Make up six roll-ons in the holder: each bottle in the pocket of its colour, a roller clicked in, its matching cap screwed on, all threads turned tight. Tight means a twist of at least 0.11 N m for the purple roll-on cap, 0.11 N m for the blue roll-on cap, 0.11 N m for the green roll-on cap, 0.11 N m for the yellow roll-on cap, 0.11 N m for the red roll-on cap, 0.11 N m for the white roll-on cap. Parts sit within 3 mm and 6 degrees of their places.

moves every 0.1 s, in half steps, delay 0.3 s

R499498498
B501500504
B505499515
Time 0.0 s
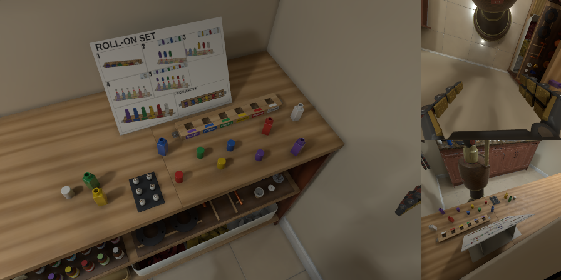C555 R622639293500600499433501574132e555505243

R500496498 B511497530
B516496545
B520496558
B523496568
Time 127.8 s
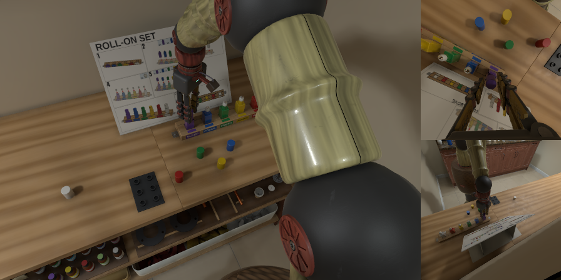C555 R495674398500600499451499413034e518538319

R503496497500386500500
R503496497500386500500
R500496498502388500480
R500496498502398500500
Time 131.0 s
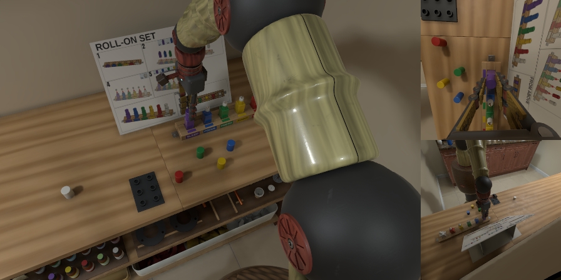C555 R495674398500600499462501592024e518538319

hold
hold
hold
R502498499500502498515
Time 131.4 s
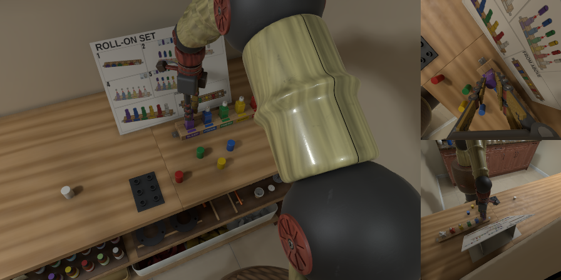C555 R494674398500600499521501598024e518538319

hold
hold
R502498499502500500500
R501496496
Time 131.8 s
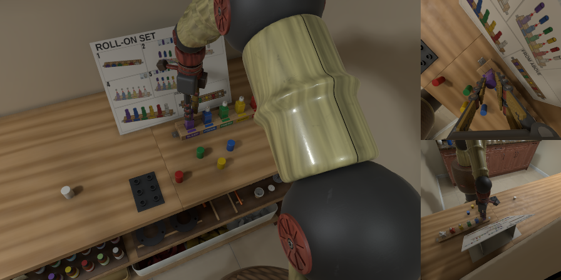C555 R494674398500600498523502597023e518539320

hold
hold
hold
hold
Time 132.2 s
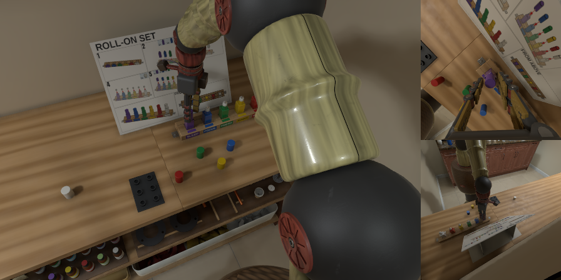C555 R495675398500600499523501597039e518538320

hold
R500484498500496500500
R503468497500486500500
R513446491502456500500
R525436484502424500500
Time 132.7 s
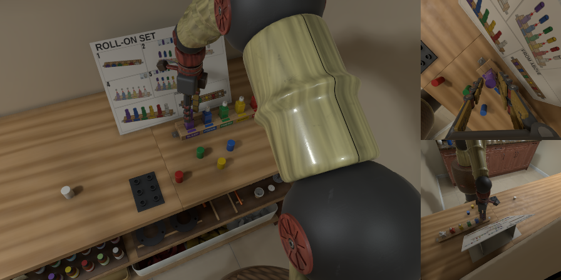C555 R495674398500600499523501597039e518538319

R546450475500404500500
R562478466500400500500
R573508463500398500500
R573520463500396498500
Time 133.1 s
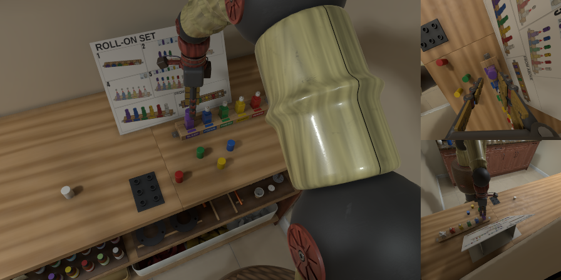C555 R498664397500600500485500599039e520533315

R574524461500394498500
R574526461500394498500
R572530463500396500500
R567538464500396498500
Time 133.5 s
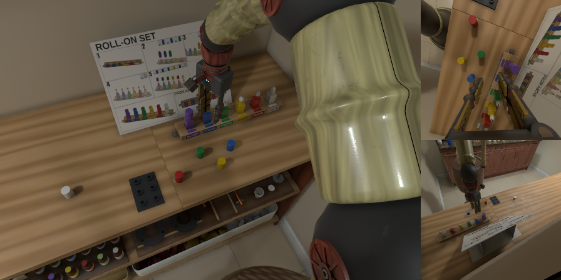C555 R512666389500600500422500563039e527528311

R553548472500400498500
R535556478500410498500
R518546488500436500500
R507528496500462500500
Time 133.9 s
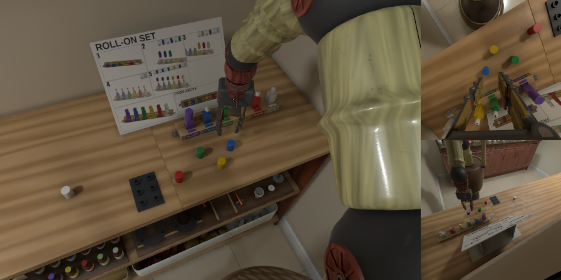C555 R526674382500600500400500493039e534528309

R502510499500482498500
hold
hold
hold
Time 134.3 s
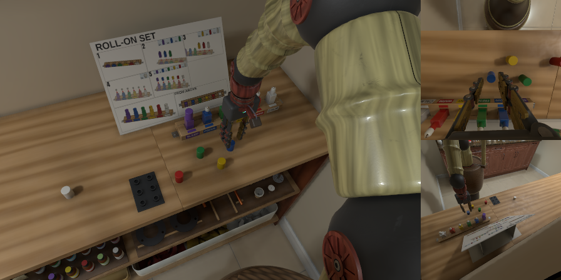C555 R530683381500600499411499454039e536532313

R500512498
R498526500
R499532498
R500526500502500500476
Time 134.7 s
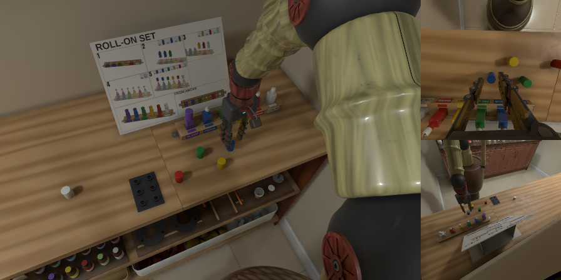C555 R530683380500600499412500453039e535532313

R501518496
R501506496
R501498496
hold
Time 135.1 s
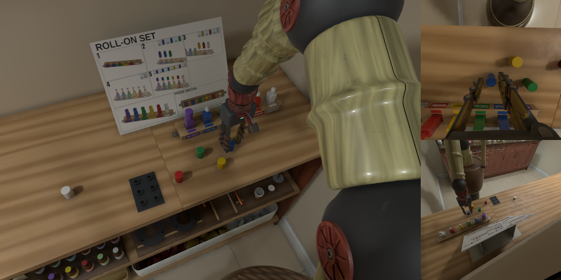C555 R529689381500600499412500453039e535536317

hold
hold
hold
hold
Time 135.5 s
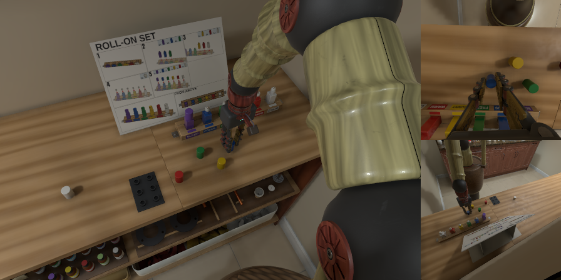C555 R529690381500600499412500453024e535537317

R500484498500492500500
R500470498500478500500
R497450503500446500500
R494438507500418500500
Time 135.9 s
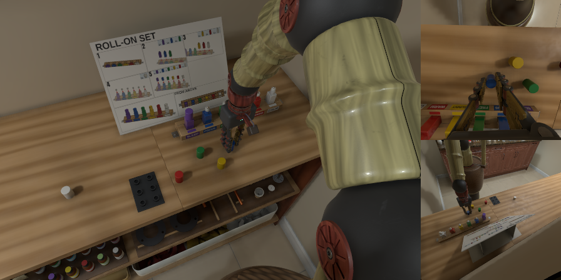C555 R529690381500600499412500453024e535537317

R486430515500402502500
R480434522500400502500
R474442530500398500500
R468448537500398500500
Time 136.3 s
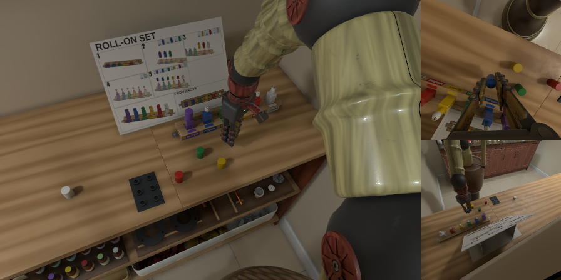C555 R528680382500600500440500420024e535532313

R462456542500398500500
R460462543502398500500
R459466545502398500500
R459468545501400502500
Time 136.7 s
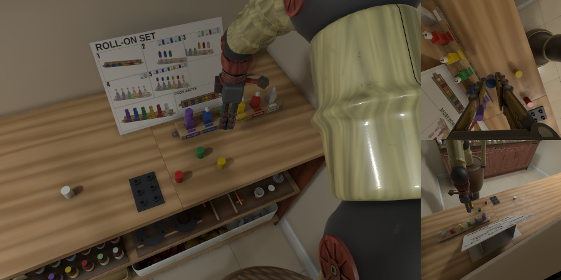C555 R522669389500600499509499400024e533529311

R461476546501406502500
R465484541502414500500
R477498525502436500500
R489508512502462500500
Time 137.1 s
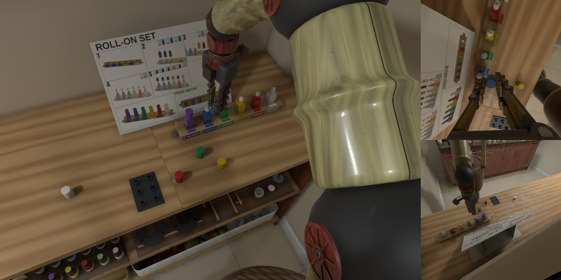C555 R513663399500600499572499431024e529531315

R500510500501482502500
hold
R503496497500500500500
hold
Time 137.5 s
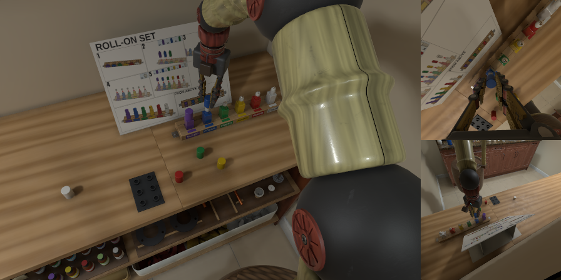C555 R509664405500600499594499465024e526534319

R499496498
hold
hold
R502504499
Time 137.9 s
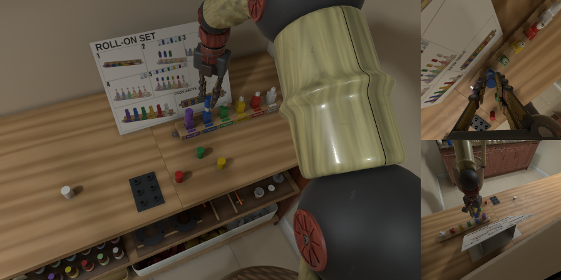C555 R509664405500600499594500466024e526535319

R502514499
R500524498
R500528498
R500526498
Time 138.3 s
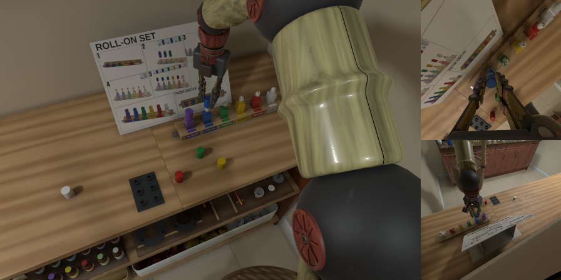C555 R509665405500600499594500466024e526535319

R500518498
R501512496
R501508496
hold
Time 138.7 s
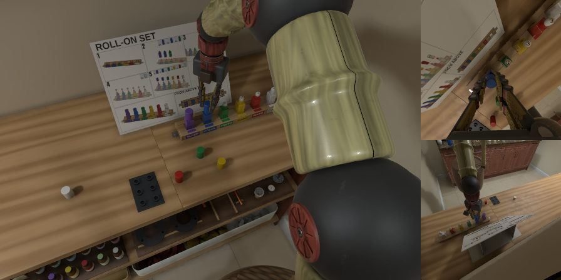C555 R509671405500600499594499466024e526538321

hold
R503504497500534500500
R503504497500570500500
R503504497500596500500
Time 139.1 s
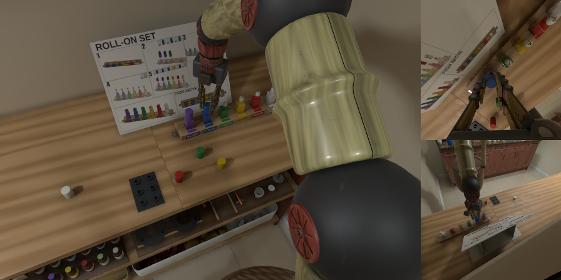C555 R509672405500600499594500466024e525539322

R503504497500608500500
R501504496500614500500
R501504496500614500500
R501504496500614500500
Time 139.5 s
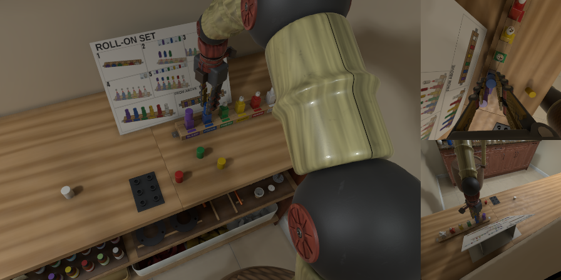C555 R509672405500600499565499424024e525539322

R501504496500616502500
R500504498500616502500
R500504498500616500500
R501504496500616500500
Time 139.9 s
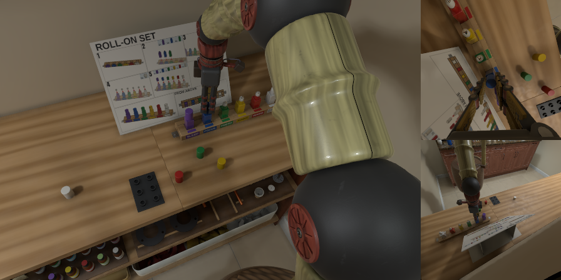C555 R509672405501600499501499400024e525539322

R501504496500616500500
R503504497500614502500
R502504499500614502500
R500504498500616500500
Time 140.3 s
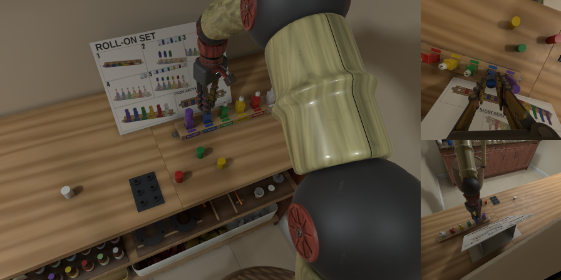C555 R509672405501600499421500439024e525539322

R500504498500616500500
R501502496502616500500
R501502496502616500500
R500502498500614500500
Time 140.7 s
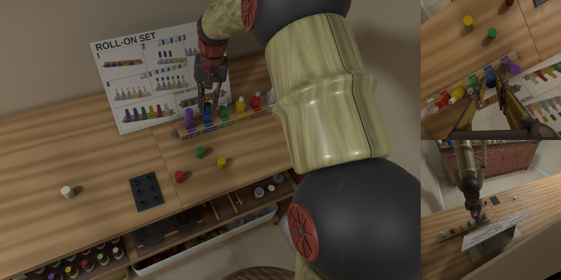C555 R509672405500600499401501516024e525539323

R502502499500614500500
R502502499500616500500
R503502497502614500511
R503502497502604500500
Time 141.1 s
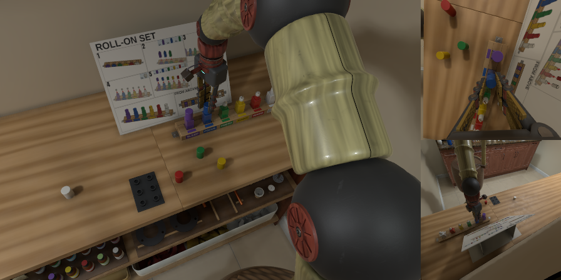C555 R509672405500600499444501583024e525539322

R503502497500588500500
R502502499500554500500
R500502498500516500500
R500494498502470500500
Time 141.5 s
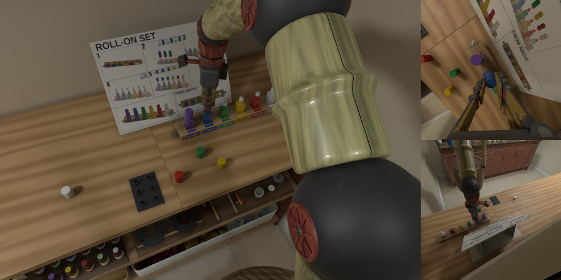C555 R509672405500600499516501599024e525539322

R501492494502434500500
R501494494502406500500
R501496496502392500500
R500498498502388500500
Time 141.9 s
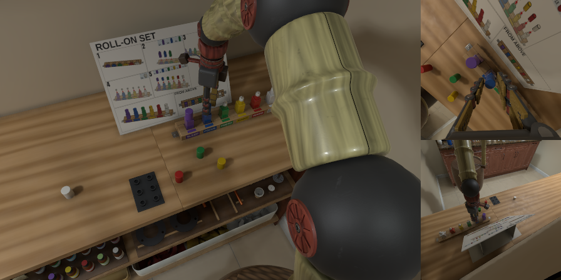C555 R509673405500600499517501599035e525540323

R502496499500386500500
R503496497500386500500
R500496498502386500500
R500496498502386500500
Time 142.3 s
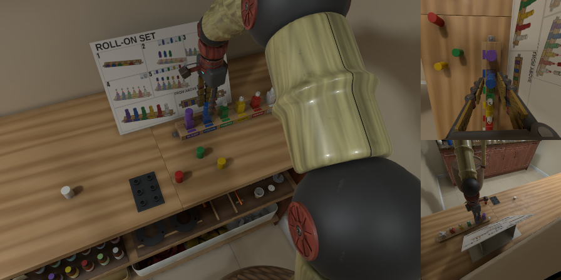C555 R509673405500600499445500583035e525539322

R501496496502386500500
R501496496500386500500
R501496496500386500500
R500496498502386500500
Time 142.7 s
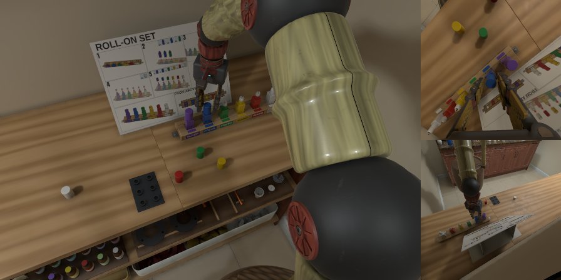C555 R509673405500600499404500526035e525539322

R502496499502388500500
R503496497502388500500
R501496496502386500500
R500498498502386500500
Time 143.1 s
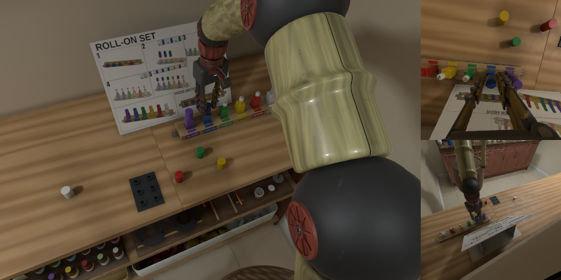C555 R509673405500600499421499439035e525539322

R500498498500386500500
R501496496500386500500
R500496498502386500500
R500494498502386500500
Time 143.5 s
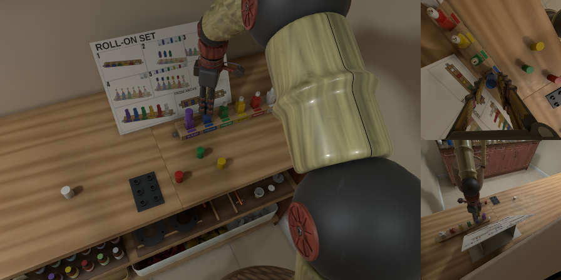C555 R509673405500600499489499401035e525539322

R503496497502388500479
R503496497502398500500
R501496496502414500500
R501496496500448500500
